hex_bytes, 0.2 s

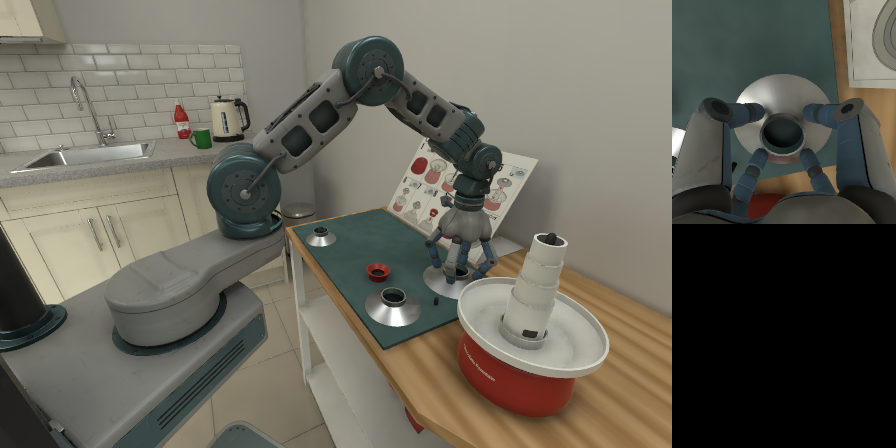R 278 424 616, 0 100 0, 81 0 -58, 72, tips 0 -46 158, 46 0 158, 0 45 157, -45 0 158. Base. Camera 468, -1 44 90, 100 3 0

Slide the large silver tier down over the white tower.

8008008008008008009D980084D7FF7BA8007FD8007B97F98468007FD800800800
